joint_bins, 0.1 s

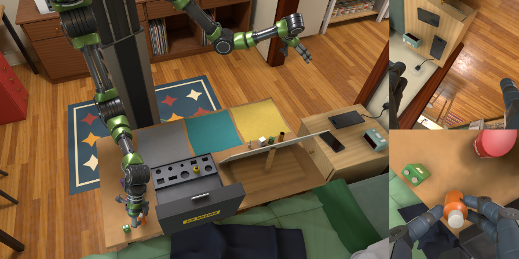R joints 14 28 67 -27 -64 -135, 670 -414 57, 0 0 -100, -59 81 0, 25, tips 0 -22 145, 12 20 146, -12 21 147. L joints 42 36 81 -30 -116 -49, 532 685 225, 33 34 -88, -94 6 -33, 126, tips 0 75 145, 12 -74 147, -12 -74 147. Torso joints 669. Base. Camera 1204 -511 1198, -51 38 -77, 63 78 -4

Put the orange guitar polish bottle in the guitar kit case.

128 128 137 130 119 124 21 128 128 128 128 128 128 128 128 128 128 128 128 128 128 128 255 128 128 128 128 128 128 128 128 128 128 128 128 128
